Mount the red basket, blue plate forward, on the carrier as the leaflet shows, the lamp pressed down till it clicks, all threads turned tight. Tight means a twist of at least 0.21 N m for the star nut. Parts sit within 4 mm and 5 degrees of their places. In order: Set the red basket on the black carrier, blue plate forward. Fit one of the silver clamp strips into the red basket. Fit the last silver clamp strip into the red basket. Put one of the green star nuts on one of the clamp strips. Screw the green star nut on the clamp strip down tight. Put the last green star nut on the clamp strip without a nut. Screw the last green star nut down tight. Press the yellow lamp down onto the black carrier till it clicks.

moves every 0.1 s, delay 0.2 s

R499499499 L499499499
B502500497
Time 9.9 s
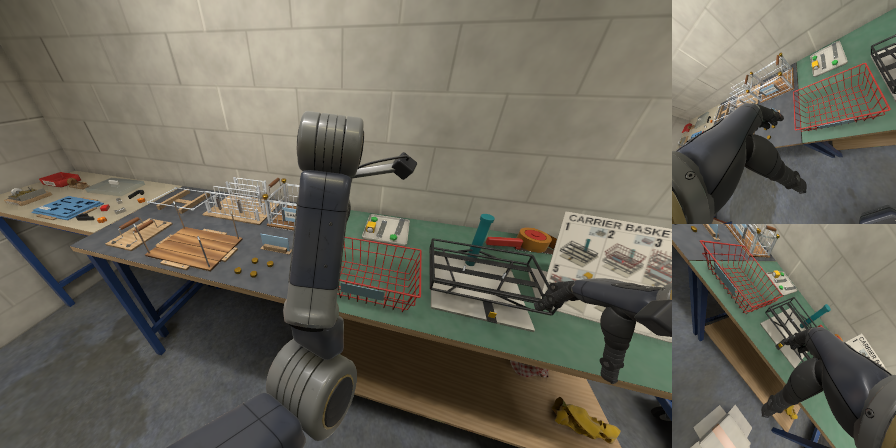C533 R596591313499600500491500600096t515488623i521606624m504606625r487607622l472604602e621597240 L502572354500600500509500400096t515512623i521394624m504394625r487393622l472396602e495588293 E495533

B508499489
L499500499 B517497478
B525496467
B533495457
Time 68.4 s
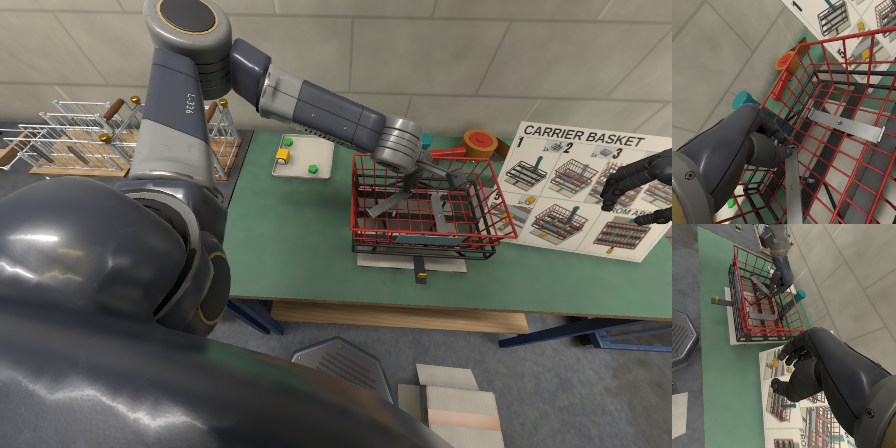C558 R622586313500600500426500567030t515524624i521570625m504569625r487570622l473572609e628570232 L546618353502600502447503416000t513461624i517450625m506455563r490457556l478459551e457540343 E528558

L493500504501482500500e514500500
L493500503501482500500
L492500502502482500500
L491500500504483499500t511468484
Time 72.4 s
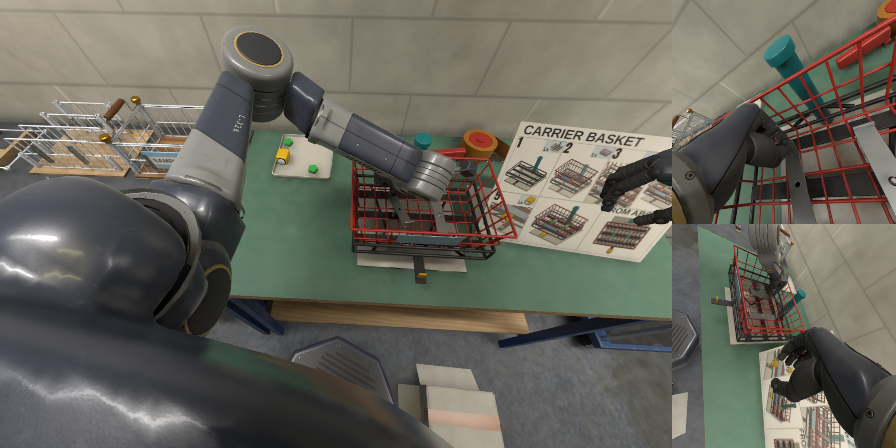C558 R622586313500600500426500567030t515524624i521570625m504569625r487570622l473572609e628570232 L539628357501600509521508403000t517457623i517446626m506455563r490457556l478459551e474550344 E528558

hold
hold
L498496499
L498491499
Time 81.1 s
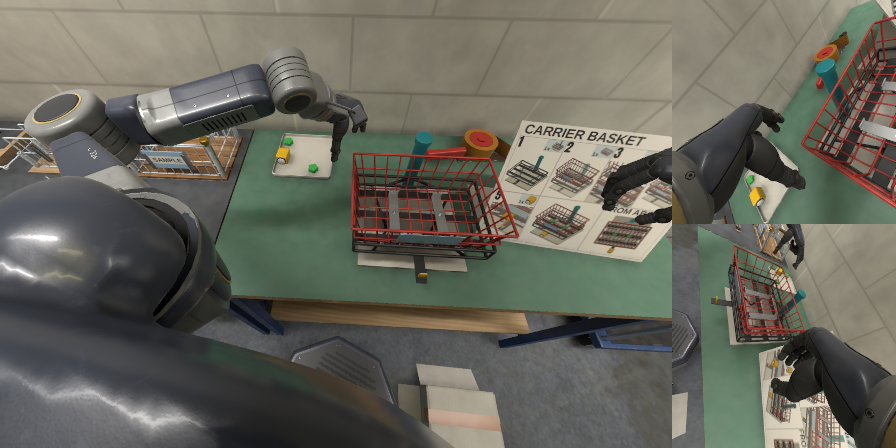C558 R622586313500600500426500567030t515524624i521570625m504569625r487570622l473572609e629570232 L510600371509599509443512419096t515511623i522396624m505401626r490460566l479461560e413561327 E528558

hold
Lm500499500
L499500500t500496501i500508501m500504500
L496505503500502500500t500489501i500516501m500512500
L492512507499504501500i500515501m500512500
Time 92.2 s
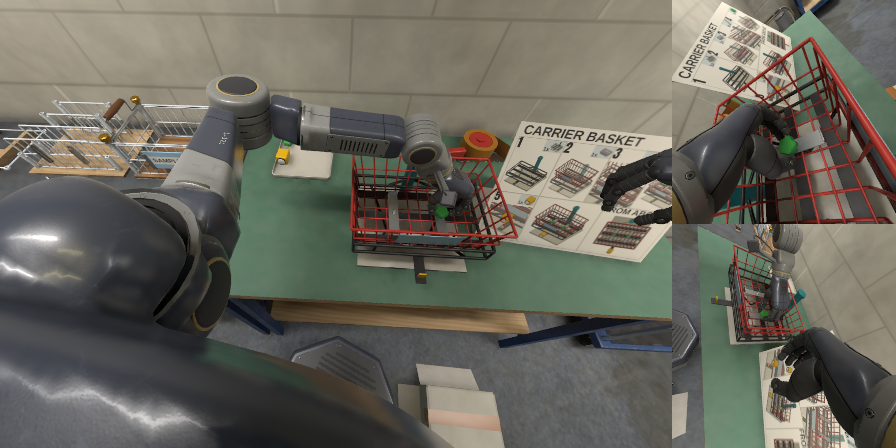C558 R622586313500600500426500567030t515524624i521570625m504569625r487570622l473572609e628570232 L567626340499600500401499488030t514476624i524430625m506430625r490457556l478459551e463565345 E528558

L499500501500507499500t501501500m500499500
L499500513500504500500m500499500r500501503l501502505
L498500524r500500502l500501503
L489500518t500501500r500500502l500500503
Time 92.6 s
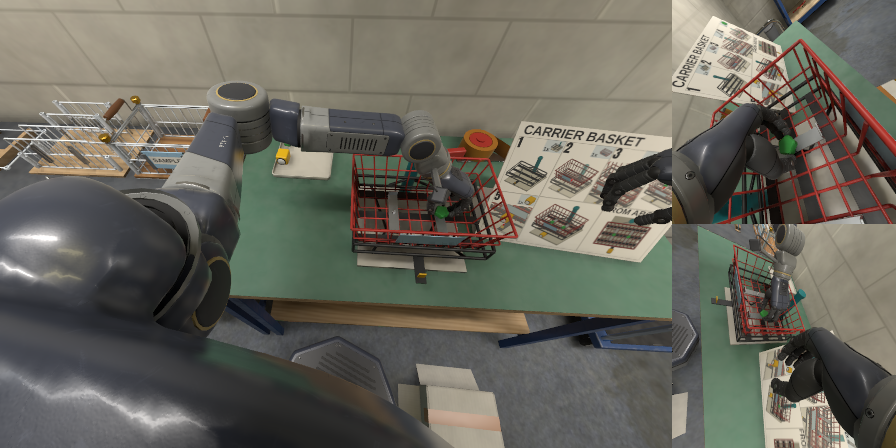C558 R622586313500600500426500567030t515524624i521570625m504569625r487570622l473572609e628570232 L567626341500600500400500499032t515477624i524430625m506429625r490459561l478460554e463568345 E528558

L479500501l500500502e482499500
L483499471r500500502e486492501
L496499448i500501500r500500502
L519500449i502509499l501500501
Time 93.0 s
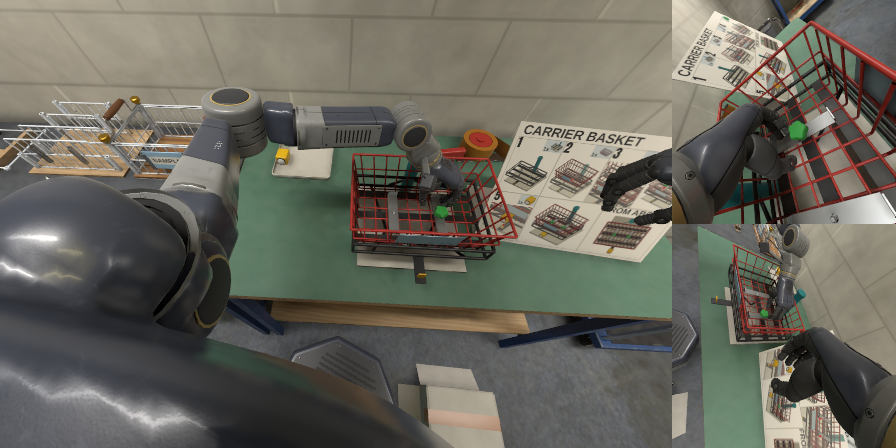C558 R622586313500600500426500567030t515524624i521570625m504569625r487570622l473572609e628570232 L561626346500600501400500498035t515478624i523425625m507429625r490459564l478460558e457567344 E528558

L532501474i501515499m502509499r500500502
L525498522i500503500e526504498
L505500550m500501500
L478501543t496499500i500498500
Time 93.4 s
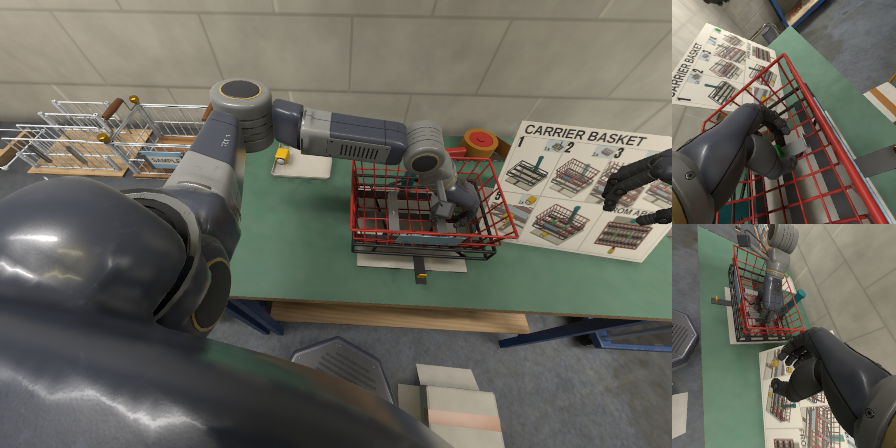C558 R622585312500600500426500567030t515524624i521570625m504569625r487570622l473572609e628570232 L571626335499600500400499499033t515478624i523430625m506429625r490459566l479461559e468566345 E528558

L461501523t485494500
L472501476t492494500e474497500
L493499447t498498500e498491501
L518499448i503508500e525494501
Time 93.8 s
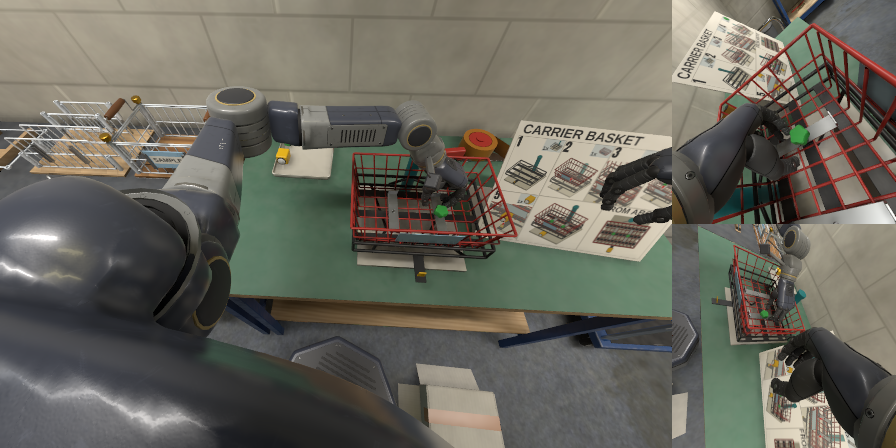C558 R622586313500600500426500567030t515524624i521570625m504569625r487570622l473572609e628570232 L562627346500600500400500498036t516479624i523426625m506429625r490459566l479461559e457568344 E528558

L532500473t501500500i501516499m502507499e539501499
L525498522i500504500m501505499e526505498
L505501550i500499500m500501500e505510498
L478501543i500498500e480508500
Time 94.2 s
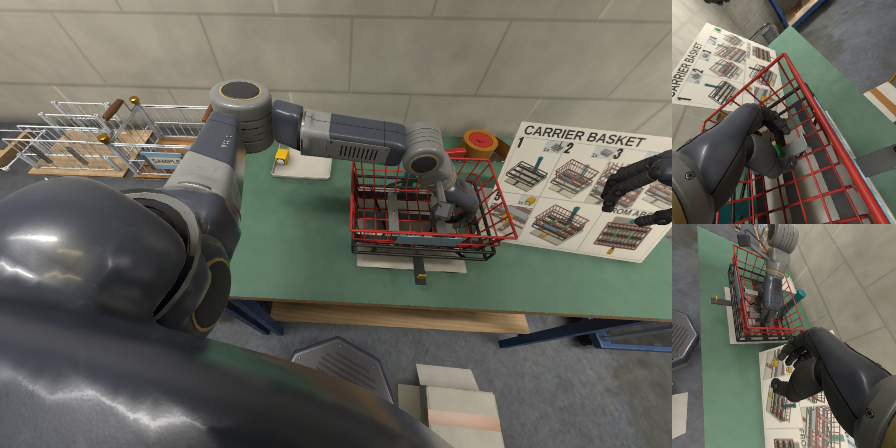C558 R622586312500600500426500567030t515524624i521570625m504569625r487570622l473572609e628570232 L571626335499600500400499499032t514477624i524430625m506428626r490459566l479461559e468567345 E528558

L460501523t485496500e462502501
L472501478t490494499e473496501
L493499448t498499500
L518500449i501509499
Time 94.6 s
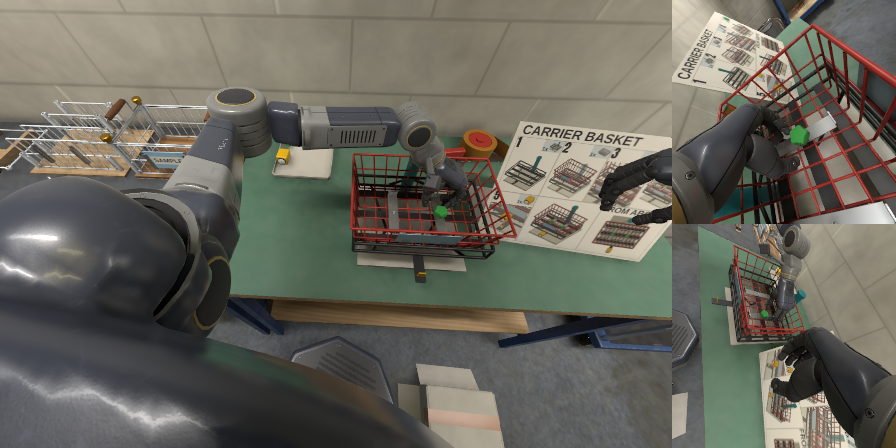C558 R622586313500600500426500567030t515524624i521570625m504569625r487570622l473572609e628570232 L562627346500600500400500498036t516478625i523424626m506429626r490459566l479461559e458567344 E528558

L532501473i501516499m502507498
L525498521i501504500m501505499e525504498
L505500550i501500500e506507498
L478501543e480507500
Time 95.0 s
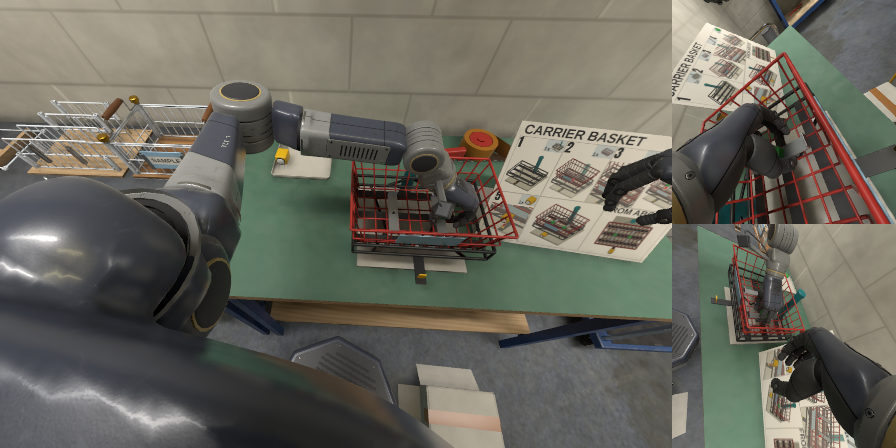C558 R622585312500600500426500567030t515524624i521570625m504569625r487570622l473572609e628570233 L571626335499600500400499499033t515478625i523430625m506428625r490459566l479461559e468567345 E528558

L461501523t483494499e462502501
L472501476m500499500e474496501
L493499447t499498500
L519499448i501507499
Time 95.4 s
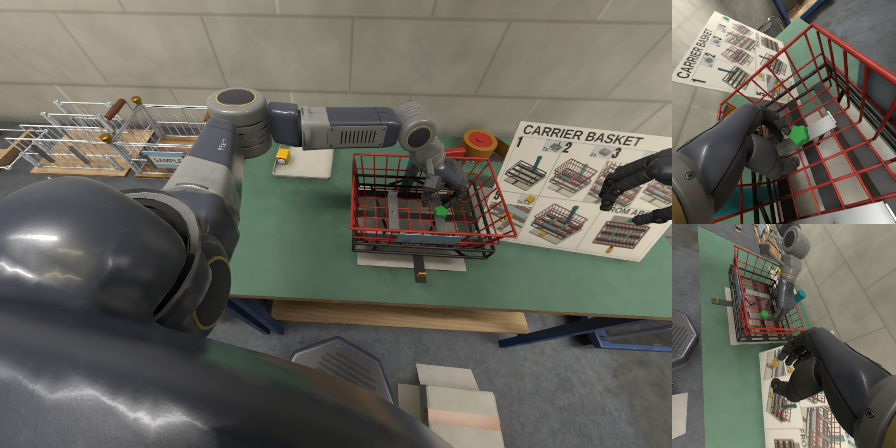C558 R622586313500600500426500567030t515524624i521570625m504569625r487570622l473572609e628570232 L562627346500600500400500498035t515478624i523426626m506429625r490459566l479461559e457568344 E528558

L532500473i501516499m501507499
L525498521i500504500m501505499e526503498
L505501550i501500501
L478501543i500498500
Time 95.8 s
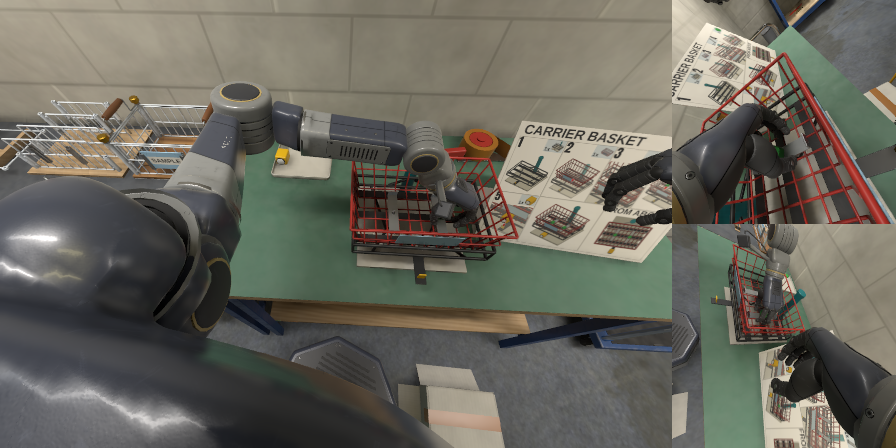C558 R622585312500600500426500567030t515524624i521570625m504569625r487570622l473572609e628570233 L571626335499600500400499499033t515477625i523430625m506428626r490459566l479461559e468567345 E528558

L460501523t484496500i500499500
L472500478t490494499e473497500
L493499448t498499499e497492501
L518500449i503509499e525495501
